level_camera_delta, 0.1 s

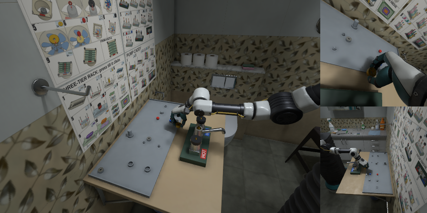R 81 574 694, 0 100 0, -81 0 59, 25, tips 15 26 124, 24 66 126, 6 66 125, -10 42 56, -22 42 51. Base. Camera 638, -2 55 84, 100 3 0

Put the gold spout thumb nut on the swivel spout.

R500500500500500500485t501511497i499494498m500495498r500500500l501499501 B493516500
